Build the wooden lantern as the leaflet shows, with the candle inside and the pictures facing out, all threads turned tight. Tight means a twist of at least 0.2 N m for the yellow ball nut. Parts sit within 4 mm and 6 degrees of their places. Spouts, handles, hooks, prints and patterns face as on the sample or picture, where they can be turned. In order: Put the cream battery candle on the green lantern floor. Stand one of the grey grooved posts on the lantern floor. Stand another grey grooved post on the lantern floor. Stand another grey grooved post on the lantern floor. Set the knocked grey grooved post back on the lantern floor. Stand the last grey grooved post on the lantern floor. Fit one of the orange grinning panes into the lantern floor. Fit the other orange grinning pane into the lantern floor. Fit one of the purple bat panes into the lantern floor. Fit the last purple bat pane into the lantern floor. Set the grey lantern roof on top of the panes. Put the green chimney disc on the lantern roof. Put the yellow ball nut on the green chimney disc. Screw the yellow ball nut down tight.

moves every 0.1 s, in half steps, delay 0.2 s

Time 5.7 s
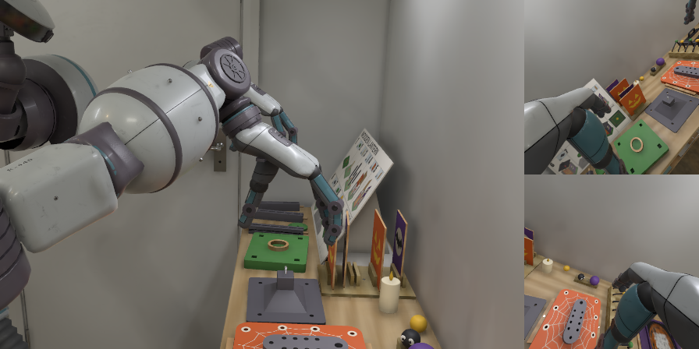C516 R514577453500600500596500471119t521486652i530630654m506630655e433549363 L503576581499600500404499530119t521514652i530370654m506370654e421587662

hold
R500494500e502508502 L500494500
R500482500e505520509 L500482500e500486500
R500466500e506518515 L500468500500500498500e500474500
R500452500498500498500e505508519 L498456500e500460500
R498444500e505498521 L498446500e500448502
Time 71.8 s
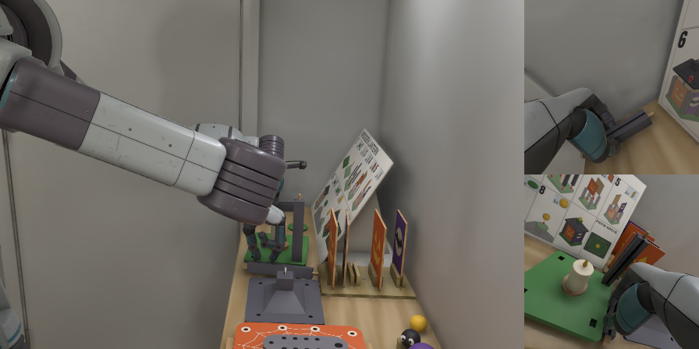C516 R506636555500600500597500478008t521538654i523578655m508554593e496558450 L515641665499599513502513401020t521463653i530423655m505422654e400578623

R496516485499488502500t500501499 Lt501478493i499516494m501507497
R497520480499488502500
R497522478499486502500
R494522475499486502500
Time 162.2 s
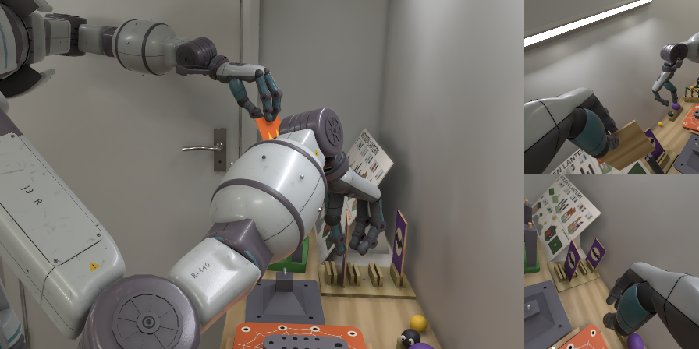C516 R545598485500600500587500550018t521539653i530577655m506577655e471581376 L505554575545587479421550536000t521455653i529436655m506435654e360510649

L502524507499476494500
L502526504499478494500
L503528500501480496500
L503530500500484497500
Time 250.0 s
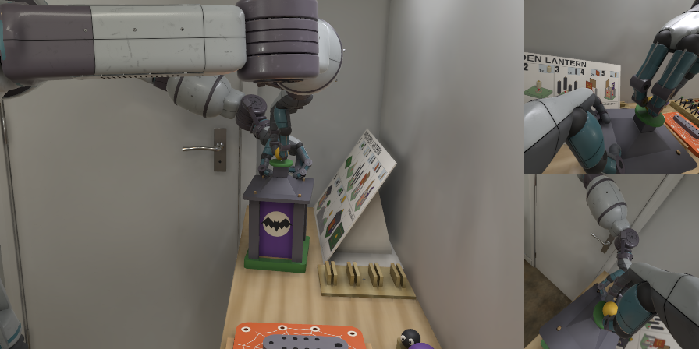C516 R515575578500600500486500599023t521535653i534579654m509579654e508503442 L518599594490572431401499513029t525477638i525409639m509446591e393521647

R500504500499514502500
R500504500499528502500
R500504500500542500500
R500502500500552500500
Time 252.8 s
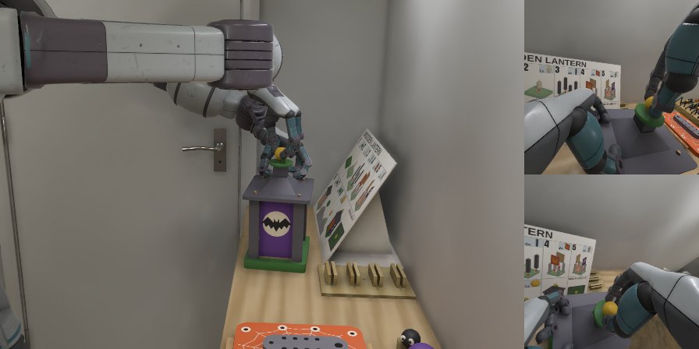C516 R515575579500600500570500428025t522535653i534581655m508580654e493512485 L518599594490572431401499513029t525477638i525408639m509446591e393521647

R501502498502442501500t499497500i500503500m500504500
R501500498502422501500t499494500i500506500m500507500
R501502498500410503500i500506500m501507500e539500412
R501500498502402501500t500497500i500503500m501504500e538532399
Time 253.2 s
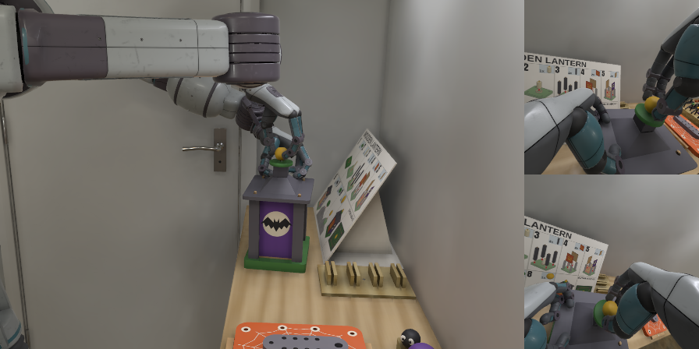C516 R515575578500600500587500450030t522533653i534583655m508582654e497509478 L518599595490572431401500513029t525477638i525408639m509446591e393521647

R502502497502400501500m500501500e535544394
R504500498502400501500i500499500
R503502500502400501500
R503500500503400502500e518506413
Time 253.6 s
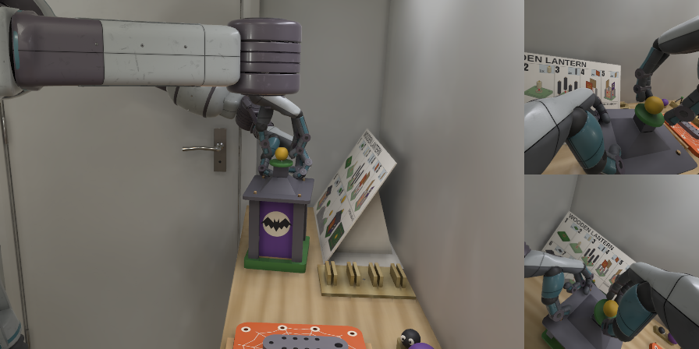C516 R515575578500600499599500517040t521528653i534588655m509589654e504512459 L518599594490572431401499513029t525477638i524408639m509446591e393521647

R503500500503408502500
R506498499503418502500
R504502501502424504500
R506502502502428504500e502514481
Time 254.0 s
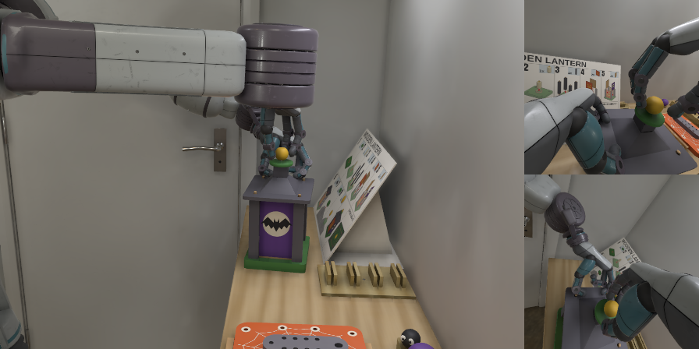C516 R515575578501600498563501578040t521528653i534588655m509588654e508514442 L518599594490572431401499513029t525477638i524408639m509446591e393521647

R506502502502430504500
R504500501502432504500
R503502502500432503500
R503500502500432503500e492526534
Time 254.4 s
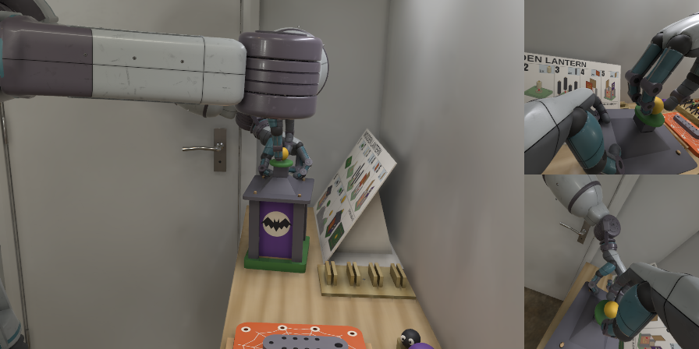C516 R515575578501600499514501599040t522528653i534588655m509588654e508516438 L518599594490572431401499513029t525477638i524408639m509446591e393521647

R503500502500428503500
R503500502499422502500e485520566
R500504503499416502500
R502500504499408502500
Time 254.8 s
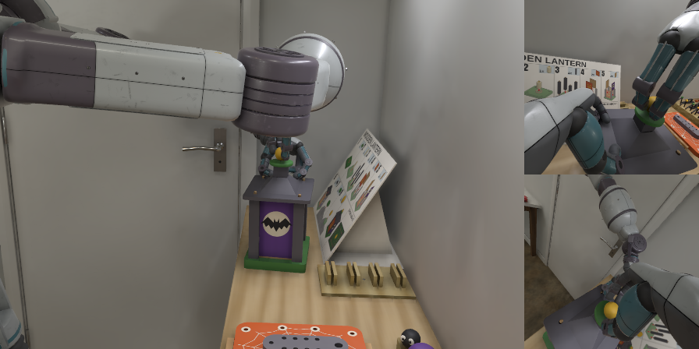C516 R515575578501600500464500593040t522528653i534588655m509588654e507523444 L518599594490572431401499513030t525477638i524408639m509446591e393521647

R502502504496408502500e467486618
R499502504496422502500e469460604
R500498503497446500500
R503498500497472500500
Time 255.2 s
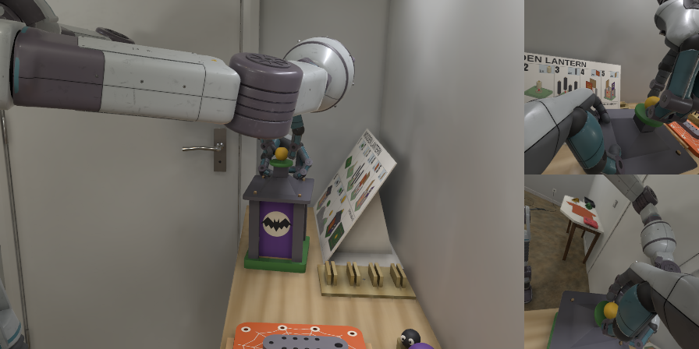C516 R516575578500600501415499552040t522528653i534588655m509588654e502525464 L518599594490572431401499513030t525477638i524408639m509446591e393521647

R501500498
hold
hold
hold
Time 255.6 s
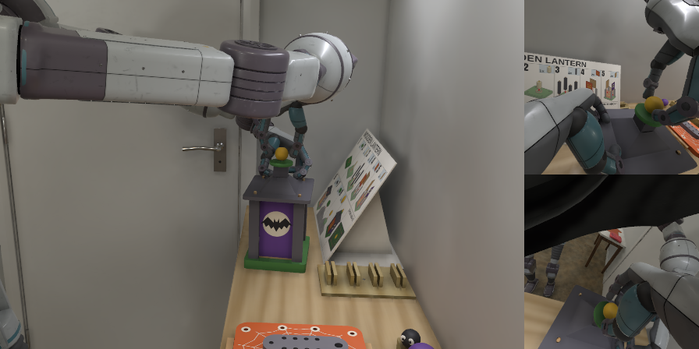C516 R515575578499600501404499529040t522528653i534588655m509588654e498521474 L518599594490572431401500513029t525477638i525408639m509446591e393521647

hold
R503502502
R504504501
hold
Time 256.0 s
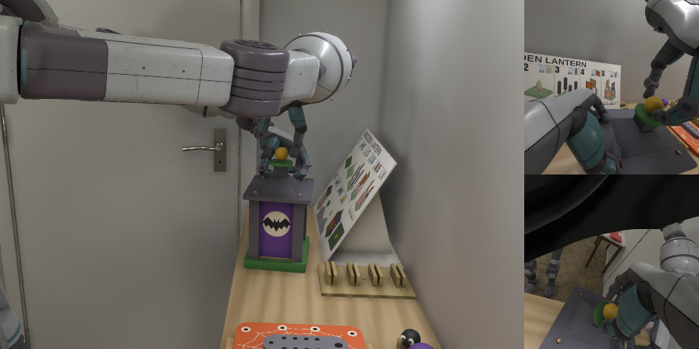C516 R515575578499600500404499529040t522528653i534588655m509588654e498521474 L518599594490572431401500513030t525477638i525408639m509446591e393521647

R502502501
hold
Rt500501500i500499500
R502502501500502500500t500504500i500495500m500497500
R503502500500504500500t500505500i500495500m500496500
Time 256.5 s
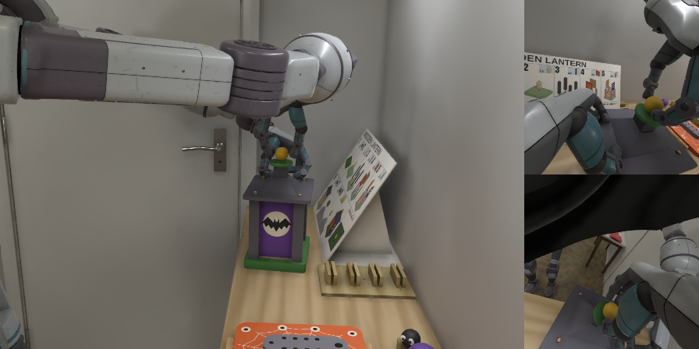C516 R515575578499600500404499529040t522528653i534588655m509588654e498521475 L518599594490572431401500513030t525477638i524408639m509446591e393521647

R503502500500506500500t500505500i500494500m500496500
R502500501500508500500t500504500i500494500m500496500
R500500503500516500500t500504500i500494500m500496500e508496479
R500502503500526500500t500499500i500499500m500496501
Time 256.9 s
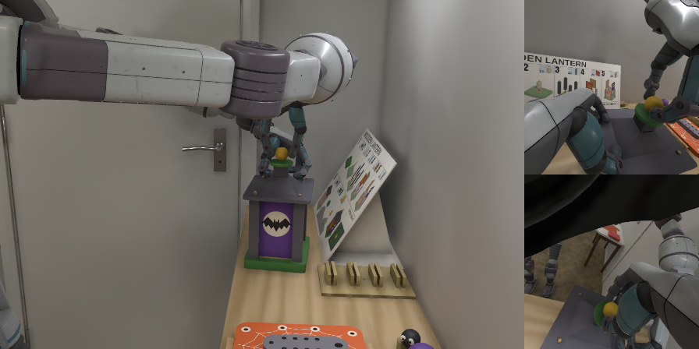C516 R516575578499600500405499532030t522533653i534581655m509584654e498521474 L518599594490572431401500513030t525477638i524408639m509446591e393521647

R503502500500546500500m500496501
R503504500500566500500m500495500e529504414
R504502498503580500500t500504499i499497499m500499499
R503502500503586500500t501510498i499493498m500497498e528474399
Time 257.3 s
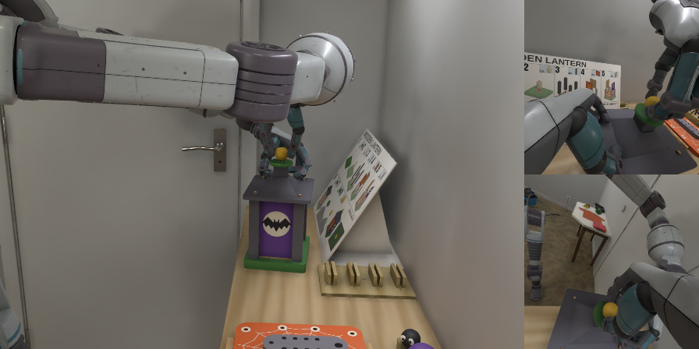C516 R516575578500600499417500556028t521532653i534580655m509580655e501521466 L518599594490572431401500513029t525477638i524408639m509446591e393521647

R501502498503586500500t501516497i499491498m500494497e522452411
R501500498503578500500t502518496i499490498m500492497
R502500501504570501500e509438452
R502502501502564501500i498490497
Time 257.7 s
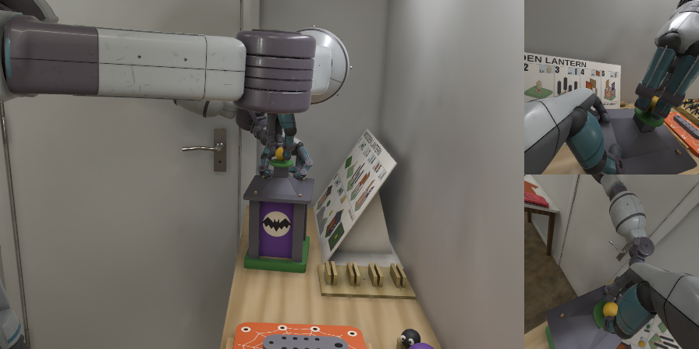C516 R516576578500600499470501595025t521534653i534579655m509580655e507512445 L518599594490572431401500513030t525477638i524408639m509446591e393521647

R500502500502562501500
R500502500501560498500e499446492
R500502500501558498500e499486494
R499502502500562500500e504536498
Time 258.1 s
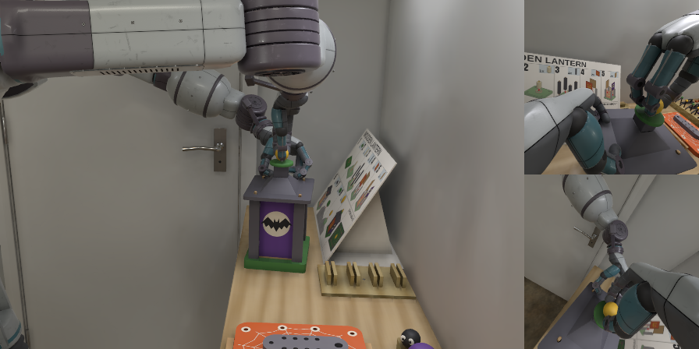C516 R516576578499600500516501599025t520534653i534579655m509580655e508499441 L518599594490572431401500513030t525477638i524408639m509446591e393521647

R500502503500570500500e504572505
R500504503500574497500e500588520
R500502503500584497500
R500504503498594499500
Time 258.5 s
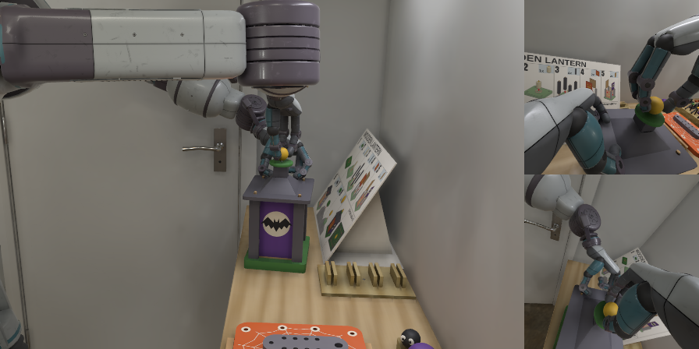C516 R515576578499600500555501584025t520534653i534579655m509580655e508506441 L518599594490572431401499513030t525477638i525408639m509446591e393521647

R499504504497600498500
R501502506497602498500t504517496e474504601
R501502506497604498500
R500504503496604499500e463500610
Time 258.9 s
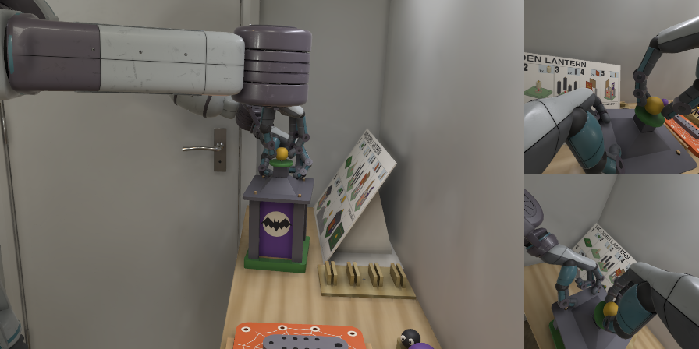C516 R515576578499600501595501530025t520534653i534579655m509580655e506514452 L518599594490572431401499513030t525477638i525408639m509446591e393521647

R500504503496604499500
R499502504496600499500e455492604
R499502502496584499500e458488586
R500502503496564499500e466484565
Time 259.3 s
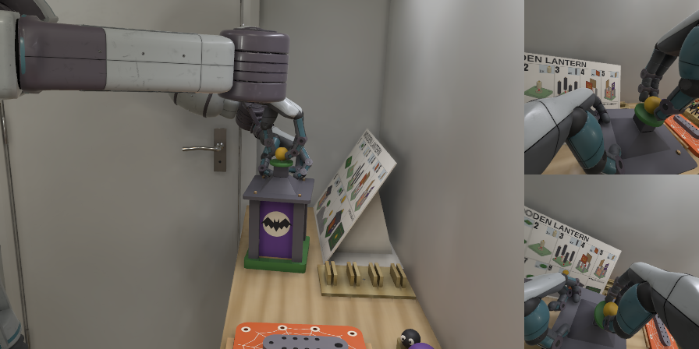C516 R516576579499600502590502457025t520534653i534579655m509580654e499515473 L518599594490572431401499513030t525477638i524408639m509446591e393521647

R500502503497536500500
hold
R500502500497502500500
hold
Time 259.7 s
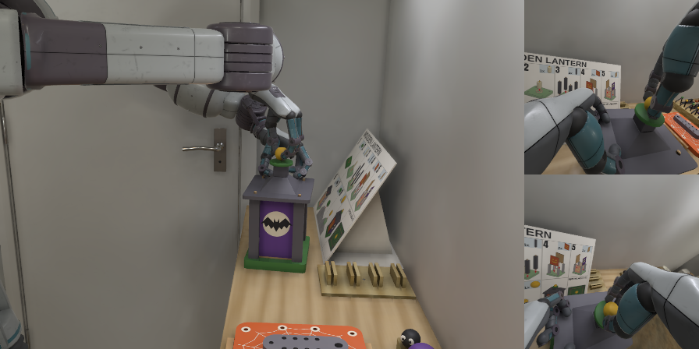C516 R516576579500600501567501426025t521534653i534579655m509580654e493513486 L518599595490572431401499513030t525477638i524408639m509446591e393521647

Rt504513497i499492498m499494498
R500502503500498500500t501505499i500497499m500498499
R500502503500496500500t499500500i499500500m501500500
R500502500500492500500t500499500i499500500m500501500
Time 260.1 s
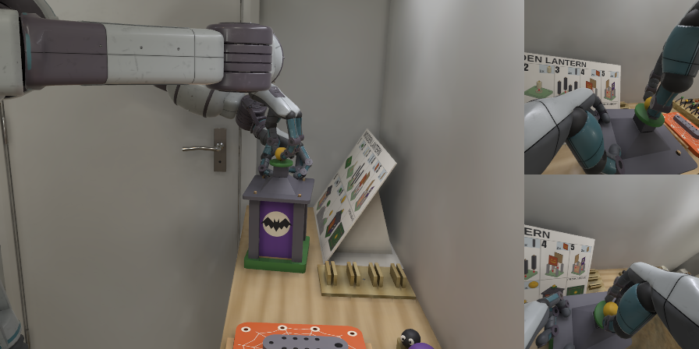C516 R516576579500600500567500426025t521534653i534579655m509580655e493513486 L518599594490572431401499513030t525477638i524408639m509446591e393521647

R500502500499488502500t500499500i499500500
R500502500499476502500t500499500i500500499m500501500e509484482
R500502500500462500500t500497500i500502500m500503500
R500500500500444500500t500494500i500507500m500507500
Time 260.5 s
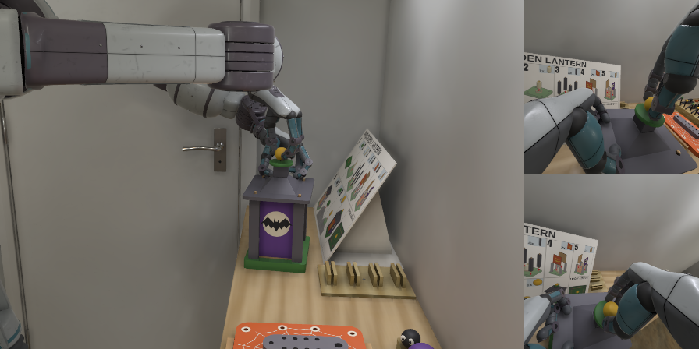C516 R515576579500600500572500431029t521532653i533582655m509581655e493513485 L518599594490572431401499513030t525477638i524408639m509446591e393521647

R501502498500426500500t500495500i500508500e533474432
R501500498502410501500t500498500i500505499m500503500e540496413
R501500498500402503500i500501500e541532398
R502502497502400501500t501501500i500499500e536548392
